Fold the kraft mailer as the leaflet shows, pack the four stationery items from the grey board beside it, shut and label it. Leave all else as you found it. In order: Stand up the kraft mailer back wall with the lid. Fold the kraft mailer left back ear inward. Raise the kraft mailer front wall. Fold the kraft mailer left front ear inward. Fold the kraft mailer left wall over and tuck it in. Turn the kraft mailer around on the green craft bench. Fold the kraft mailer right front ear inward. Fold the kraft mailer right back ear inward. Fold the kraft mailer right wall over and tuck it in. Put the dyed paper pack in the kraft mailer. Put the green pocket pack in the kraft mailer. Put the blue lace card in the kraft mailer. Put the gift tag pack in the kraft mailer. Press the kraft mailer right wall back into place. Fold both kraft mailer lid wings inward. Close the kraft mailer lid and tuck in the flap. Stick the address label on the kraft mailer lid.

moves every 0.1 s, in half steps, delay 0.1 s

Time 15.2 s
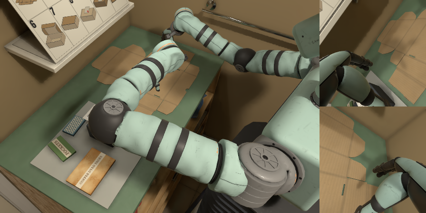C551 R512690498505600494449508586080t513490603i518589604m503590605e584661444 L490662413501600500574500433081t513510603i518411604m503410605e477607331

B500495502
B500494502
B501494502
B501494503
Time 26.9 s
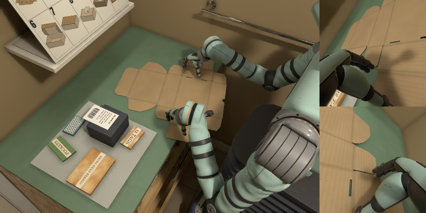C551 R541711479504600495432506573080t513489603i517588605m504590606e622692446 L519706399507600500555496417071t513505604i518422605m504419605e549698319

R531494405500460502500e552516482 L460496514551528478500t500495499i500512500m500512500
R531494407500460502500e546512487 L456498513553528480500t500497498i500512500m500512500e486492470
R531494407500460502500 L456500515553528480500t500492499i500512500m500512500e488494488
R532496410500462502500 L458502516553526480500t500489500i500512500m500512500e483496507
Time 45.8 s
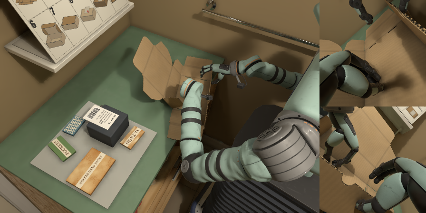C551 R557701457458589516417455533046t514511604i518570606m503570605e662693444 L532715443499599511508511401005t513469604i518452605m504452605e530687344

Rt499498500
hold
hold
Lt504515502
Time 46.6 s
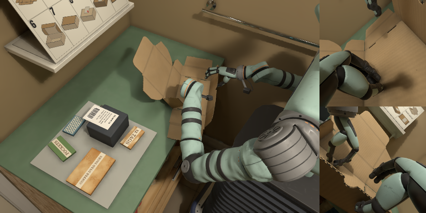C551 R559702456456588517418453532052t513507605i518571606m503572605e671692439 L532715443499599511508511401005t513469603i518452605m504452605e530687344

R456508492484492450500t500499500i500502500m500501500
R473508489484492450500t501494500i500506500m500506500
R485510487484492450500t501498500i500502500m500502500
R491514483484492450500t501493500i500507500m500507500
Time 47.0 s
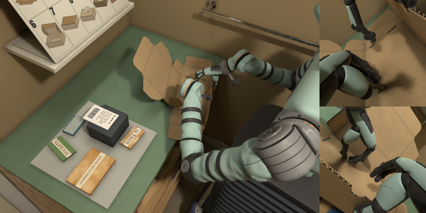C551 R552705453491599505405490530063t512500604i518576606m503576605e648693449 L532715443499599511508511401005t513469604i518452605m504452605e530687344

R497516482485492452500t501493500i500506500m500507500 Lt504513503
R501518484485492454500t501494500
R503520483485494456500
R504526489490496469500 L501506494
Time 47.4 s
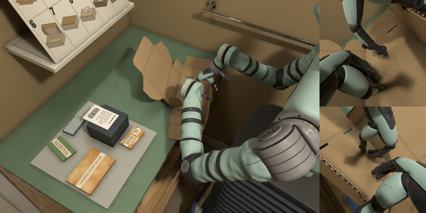C551 R553709449526597494406526523079t513491604i518583606m503583605e631692451 L532715443499599511508511401005t513469604i518452605m504452605e530687344

R503530495t500502500 L504484487
R504524499t500502500 L511474461506500501500t502513503
R508524498t499509502i500497500m500498500 L517478428516502501500t498498500
Rt499516503i500492501m500495500 L521488408522504500500t497491498
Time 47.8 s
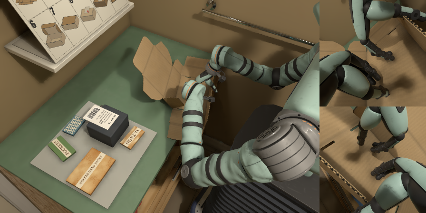C551 R553712448532595492408533521076t514492604i518581606m503581605e627691450 L533711437498599514508515401017t516481607i518452605m504452605e530688340

Rt499512503i500494501m500496500 L522492400524502499500t497490498
Ri500493500m500495500 L519496399525502501500t498493498
Rt499500500i501496500m500498500 L517502397523504502500
Rt500497499i501497500 L515506397520504500500
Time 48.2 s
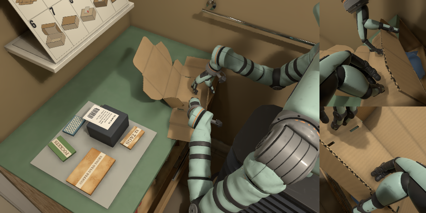C551 R552712448531595492408532521063t513502606i517579605m503576605e628691450 L537710416498595532506532406006t513471605i518452605m504452605e535692313

Rm500501500 L513506398520502500500
Rt500497499 L529506419518502501500
L554506451515502501500
Rt500498499i501497500 L568506473510502500500
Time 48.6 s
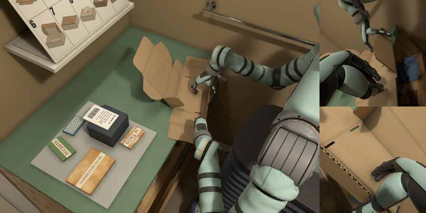C551 R552712448531595492408532521067t513499605i517580605m503576605e628691450 L542711397498589546504546411005t513470604i518452605m504452605e543686286

L574506482508502500500
Ri501497501m500499500 L562506506
L542502539502500500500
L524500540
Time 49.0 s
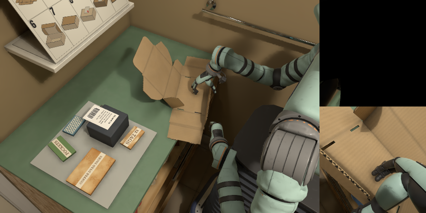C551 R553712448531595492408532521069t513497604i517581604m503577605e628691450 L555713395498587550503550414005t513470604i518452605m504452605e557687280

hold
hold
hold
L508500533
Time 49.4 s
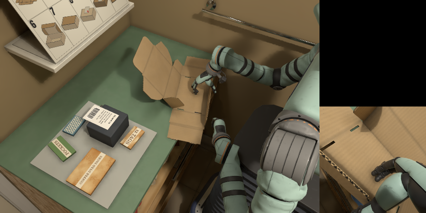C551 R553712448531595492407532521069t513496604i517580605m503576605e628691450 L558713400498586550503550414005t513470604i518452605m504452605e561691285

L513502559
L485502538502502500500
L450502504506506499500
L432502497510512500500
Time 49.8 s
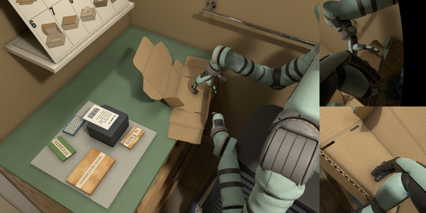C551 R553712448530595492407531521069t513496604i517581605m503576605e628691450 L557713407498586552502552414005t513470604i518452605m504452605e560694292

L430500509514516499500
Ri501502501m500507500 L436498529516520499500
Rt500499500i501503501 L447496543518524499500m499499500
L462496558518526497500
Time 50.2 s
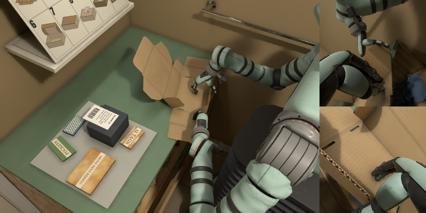C551 R553712448531595492408532521070t513497604i517580605m503579605e628691450 L543713411506579560491561421005t513470604i518452605m504453605e534686293

Ri502504500m500503500 L478496567513530495500
Ri502504499m500503500 L495498570507538497500
Ri502504499 L511500567502542500500m500498501
Rm501503500 L530500559498544500500m500499501
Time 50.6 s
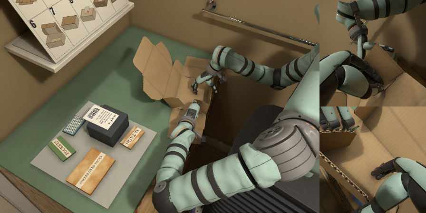C551 R553712448531595493407531521073t513495604i517581606m503581605e628691450 L541713425524573564474568432005t513469604i518453605m503452605e508670314

Ri502505498m500504500 L542502547498544500500i500499501
Rm500504500 L527502525498528500500m500501500
Ri502506499 L510498508
Rt499501501m500505501 L502498500498502500500
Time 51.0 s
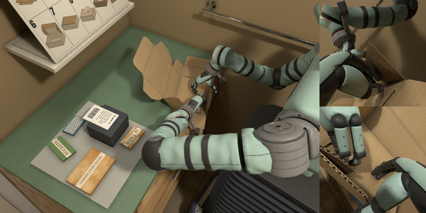C551 R553712448531595492407532521074t513495604i518581605m504581605e628691450 L547714432538574556458568440005t513469604i518452605m503451606e500656339

Ri502507499
R504522499498500490500t499502501m500505501 L500498502i501499500
L498498500500498500500
Rt500504500i502507498 L481496487500484500500
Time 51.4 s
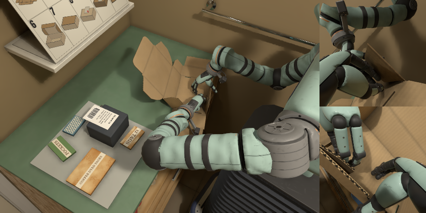C551 R553712448531595493408532521075t513494605i518581606m504582605e628691450 L547713432538574556458567439005t513469604i518452605m503452606e500655340

Rm499506500 L464496472500470500500
R506522499t500503500i502508499m499506501 L466496460500464500500i500499500
Rm499507501 L475498454500462500500
Rt499501500i502509498 L488500445498464500500
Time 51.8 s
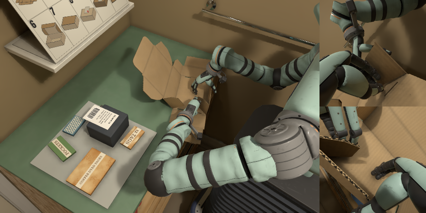C551 R553712448531595493408532521072t513497605i518581606m504582605e628691450 L541713426525574562472567431005t513469604i518451605m503452606e502662324

L495500442496468501500i499500500
Rt499500500 L497500462498480500500
Ri503509497 L498502488500492500500i500501500
Rt500499500m499506501 Li500501500
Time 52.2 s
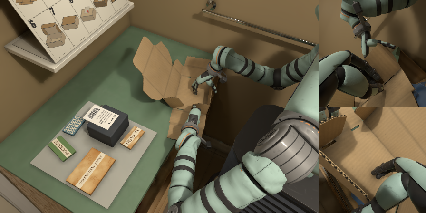C551 R553712448531595493408532521073t512497605i517583606m504583605e628691450 L539713416513576564485566426006t513469604i517451605m503452606e517676302

hold
hold
hold
L499500504
L497500505
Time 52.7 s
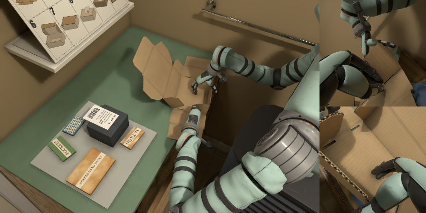C551 R553712448531595493408532521075t512496604i518584605m504583605e628691450 L539713416513575564485566426005t513469604i518452605m503452606e518677302

hold
Ri501506498
Rm498507501
hold
R504516501
R504506501
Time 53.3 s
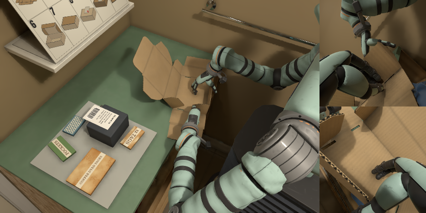C551 R553712448531595493408532521075t512496604i518585605m503582605e628691450 L539713416513575565485566426005t513469604i518452605m503452606e518677302

R503502504i500502499m499507501
Ri499496501
R504504501i499494502
Ri499495502m499507500
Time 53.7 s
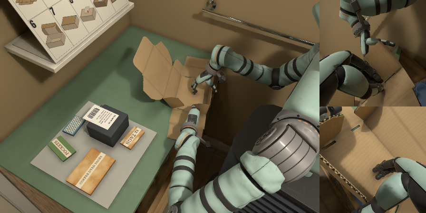C551 R553711448533594493408534521077t513496604i519588604m503583606e627691450 L539713417513575564486566426005t513469604i518452605m503452606e518677302

Rm499507499
hold
R503506504t501500500 L503498504 B500501499
R503504506m500506499 L503498504500498500500 B499503498
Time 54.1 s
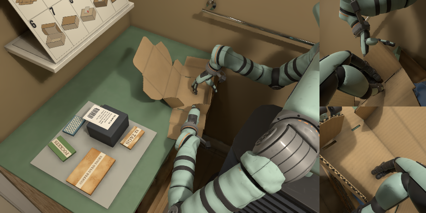C551 R553711448534594492408535521075t513496604i518583605m503584606e627691450 L539713416513575564486566426005t513469604i518452605m503452606e518677302

R503504507500500498500 L503500504 B499504497
R503504507t499500500 L503498506 B499505496
R502504510500498498500m499505500 L504498509500498502500 B498507495
R502504512m498504500 L504498511 B498508494
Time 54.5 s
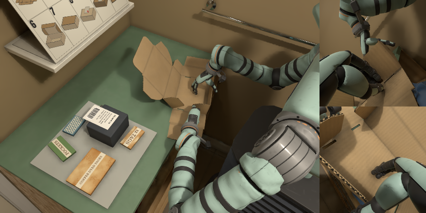C551 R553711448534594492409535521076t514495604i518583605m504585605e627691449 L539713417513575564486566426005t513469604i518452605m503452606e518679302

R503504514500498498500 L504498509500496500500 B498509493
R503504516 L504498511 B497511492
R503504518500498498500m498503500 L505498513500496500500 B497512491
R503504518500496498500 L505498513500496500500 B497512491
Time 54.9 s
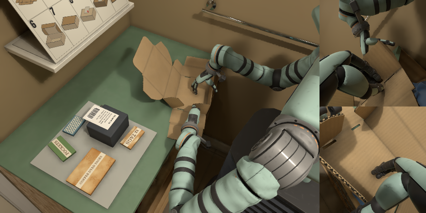C551 R553711448534594492409535521076t513495604i518583605m504585605e627690447 L539713417513575564485566426005t513469604i518452605m503452606e518682301

R504504520 L505498515500496500500 B497513490
R504504522500498498500t499501501m499501501 L507498517500496500500 B496515490
R502504522500496498500m499501501 L507498517500496500500 B496515489
R502504520500496498500m499501501 L505498517500496500500 B496515489
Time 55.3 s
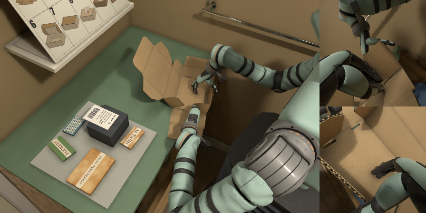C551 R554711449534594492409535521077t513494604i518583605m503585605e627689443 L539713417513575564485566426005t513469604i518452605m503452606e518685301

R504506522500496500500t499503501m499500501 L508498519500494500500 B496516488
R504506522 L508498519 B496516488
R504506522500498498500t499504500m499499501 L505498517500496500500 B497516488
R504506522500496498500 L506498519500494500500 B496516488
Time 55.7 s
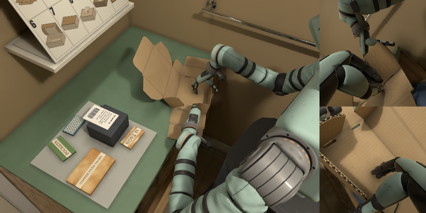C551 R554711448534594492409535521078t513494605i518583605m503586605e628688438 L539713417513575564485566426005t513469604i518452605m503452606e518689301

R505506524500496498500m499498500 L506498519500494500500 B496516488
R506506521500496498500m499498500 L507496517500496502500 B496515489
R506506521500496498500 L507498517500496502500 B496515489
R506504521500496498500m500498501 L507498517500494500500 B497515489
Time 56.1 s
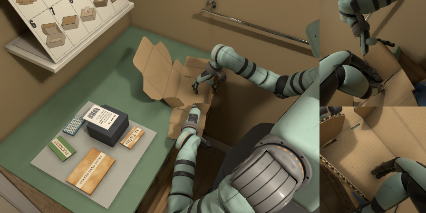C551 R554711449534594492409535521074t512497605i518583605m503585605e627686433 L539713417513575564485566426005t513469604i518452605m503452606e518692301

R506504519t500500499m500498501 L507498515 B497514490
R503504518500498498500t500499500 L505498515500496500500 B497513490
R503504518500496498500 L505498513 B497512491
R505504515m501499501 L507498513500496500500 B497511492
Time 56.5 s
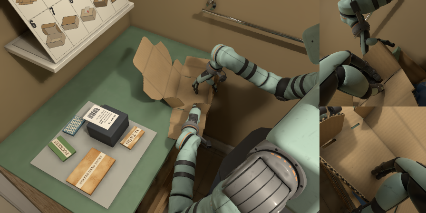C551 R554711449534594492409535521073t513497604i518583605m503583605e627685429 L540713417513575564485566426005t513469604i518452605m503452606e518695301

R505504513500498498500t499500500 L506496511 B497510492
R505504513 L506496509500498500500 B498509493
R506504511500498498500 L504498509500498502500 B498508495
R506504509m500498500 L503498507500498502500 B498507496
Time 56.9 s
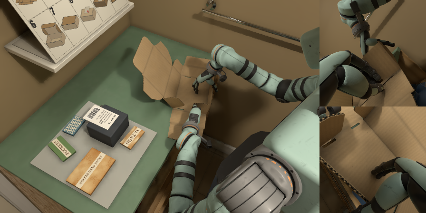C551 R554711449534594492409535522075t513496604i518583606m504584605e626684425 L540713417513575564485566426005t513469604i518452605m503452606e518696301

R505504507 L503498506500498500500 B499505496
R505504503498500498500 L503498504 B499503497
R505504503
B500501499
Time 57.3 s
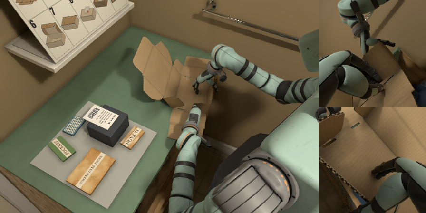C551 R554711449534594492409535522075t513496604i518584605m504583605e626683424 L540713417513575565485566426005t513469604i518452605m503452606e518696301

hold
hold
Rt498500500i499498500
hold
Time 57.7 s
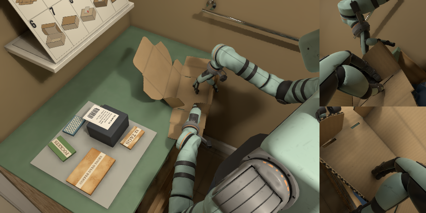C551 R555711449534594492409535522075t513495604i518584605m504582605e626683423 L540713417513575564485566426005t513469604i518452605m503452606e517696301

Rm500501500
hold
Rt499501501
Rt499502501i499498501m500502501
Ri499497501
R500498500500500500500
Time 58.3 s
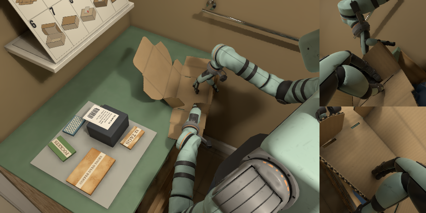C551 R555711449534594492409535522076t512494605i517583605m504582606e626683423 L540713417513575564485566426005t513469604i518452605m503452606e517696301

Rt499503500i500499500m500502500 L499496494502500500500
R500506498i501501500 L487482462510498498500
R501512496500498498500 L476468427520496496500
R501516494m500503500 L471462412524494497500
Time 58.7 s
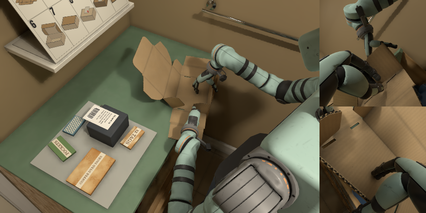C551 R554711449534594492409535522072t512496605i517581606m504582605e626683423 L539712414513573567486568428005t513469604i518452605m503452606e517696297

R501520494500498498500t500501500i501502499 L471468412524494497500
R501520494499498496500i502503499m500504500 L476498415524496495500
R503520495m500505500 L480532418522496496500
R503520495497498494500t501500500i503504499 L483550420522494496500
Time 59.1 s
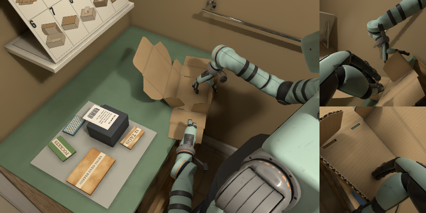C551 R554712449532594493408533521071t512497604i515580605m503581605e626684423 L532708393512559580491581442005t513470604i518452605m503452606e513692276

Ri503505499m501506500 L483556422522494496500
Rt501500500i504506499m501507500 L486558436518496499500
L487558454512498498500
Ri505507499m502508500 L490558478506500499500
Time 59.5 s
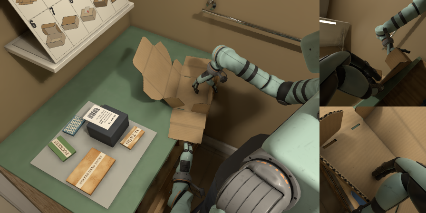C551 R554712449532595494408533521072t513496604i515580605m503581605e626684423 L529720378510547588494588453005t513470604i518452605m503452606e513687265

Rt500499500 L494556501502500500500
Ri505507499m502508500 L499540529
Ri506507499m502509500 L503522546
Ri506508499 L506508552
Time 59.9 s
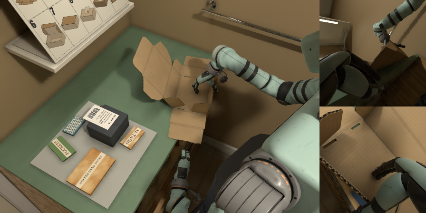C551 R554712449532595494408533521074t513495604i516581605m503581605e626684423 L528730380510545589495589456005t513470604i518452605m503452606e514690271

Rt500501501i507508499 L507496546
Rm501509500 L503470526496500501500
Ri507509498m501509500 L500444508494500501500
R499520494t500503500 L503434504490498500500
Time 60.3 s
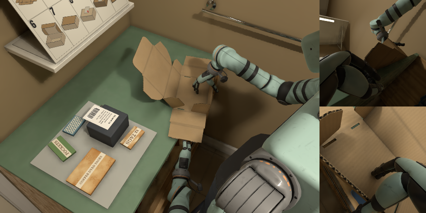C551 R554712449532595494408532522075t513494604i517581606m504582605e626684423 L530728388510546588494589454005t513470604i518452605m503452605e515693277

L504434509484496501500
Rt500503500i505508497m500509499 L498436523480486500500
Rm500510499 L490442534478476500500m501499500
L485448539482474501500
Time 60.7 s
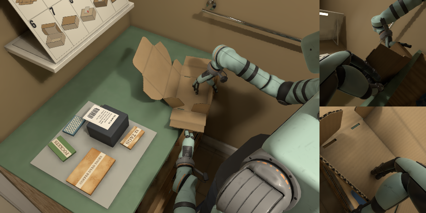C551 R554712449532595494408532522073t513497605i519583606m504582605e626684423 L530713391503558582498582442005t513470604i518452605m503453605e520692271

Ri504508497 L484452542486478501500
L485450539492486500500
Rt500499500 L487446537m500498500
Ri503507498m500510500 L489446539
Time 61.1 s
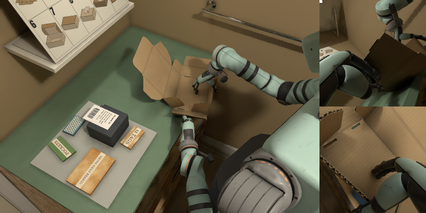C551 R554712449532595493408532521074t513497605i519584605m504583605e626684423 L527702399493564576506577436005t513469604i518452605m504452605e539698278

L491448540m499499500
Ri502506499 L495454546496504499500
L498460553492508500500
L499464557490510500500e450498569
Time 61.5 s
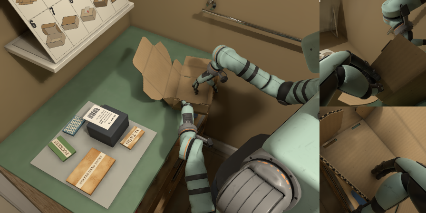C551 R554712449532595494408532521075t513495604i519584605m503583605e626684423 L526692408494566575505575434005t513469604i518452605m503452605e539700290

Ri502506498 L499466557489510498500e431492566
Ri501506498m501511500 L501476561489510498500e425484567
L506490564488512500500e420476570
Ri501506499 L506500564482516501500e418466573
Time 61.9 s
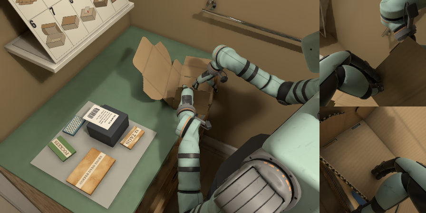C551 R554712449532595494408532521075t513495604i519584605m503582605e626684423 L527686421500572570500570428005t513469604i518453605m503451605e527699305

L504508562476516501500e431460576
Ri500505499 L503516557468516502500m500501500
L505522546464514503500i500497501e449450573
Rm502512499 L501514528476508503500i501496501e466466547
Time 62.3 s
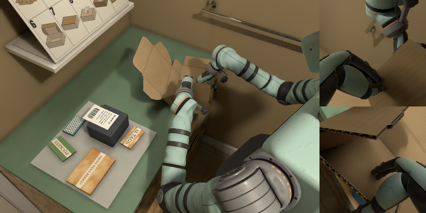C551 R554712449532595494408532521075t513495604i519584606m503582605e626684423 L529688432506583556490557418004t513469604i517454604m503451605e511690321

L498504511490502500500i501495501
Rm502513499
Ri500505498 L498498500500500500500i500495501
R502516498497500494500i499506498m502514499 Li500496502
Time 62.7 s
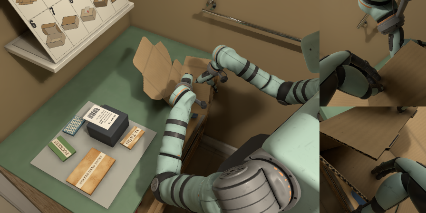C551 R554712449532595494408532521075t513495604i519584605m503582605e626684423 L529690435507588546487547413005t513469604i518452605m503452605e507686327

R505500495500498510500m503514499
R509482494505498526500t500499500i499505499m503516499
R503472495508498541500t500498500i500499501m502510498
R499470494510498551500t500497499m499495500
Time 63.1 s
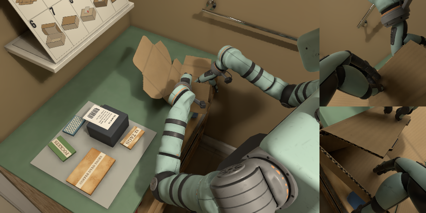C551 R554710448522597495405522521080t513495605i518590604m505595605e631686421 L529691436507588546487547413006t513469604i518449606m503452605e507686327

R497472496512498555500t500498500i500497501m498490501e544530443 Li500501500
R497474496512498555500t500497499i500499500m498493501e539530436
R500476498512498555500e538528434 Li500501499
R504476497513498557500i500502499e536524432 Li500501499
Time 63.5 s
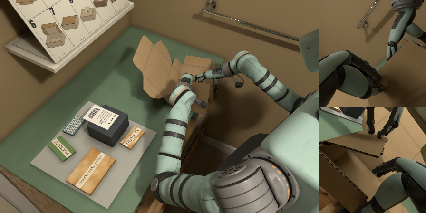C551 R552704448483598503403482519080t513492604i518587605m504589605e640692409 L529690435507588546487547413006t513469604i518450606m503452605e507686327

R509478496513498557500t500498499m500501500e536520432 Li500501499
R513478495513500557500e532514435 Li500501499
R517480495513500557500t500499500i500501500e529510439
R519484492514498554500e520508445 Li500501500
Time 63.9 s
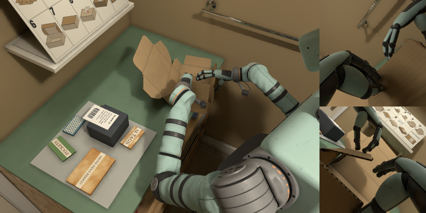C551 R553698447440579512422439513080t513490603i518589604m504589605e648696395 L529690436507588546487547413005t513469604i518451605m503452605e507686327

R515488481518490541500e509508462
R506490466525480524500e504504481
R499494451530468507500e507498503 Li499501500
R493496444531464494500
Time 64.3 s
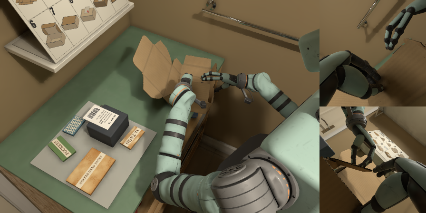C551 R554696442421560514439421493080t513489603i518589604m504590605e651698387 L529690435507588546487547413005t513469604i518452605m503452605e507686327

R490498457517472482500
R487500474499486472500
R484500491483500463500
R482502503472510463500 Li501500500
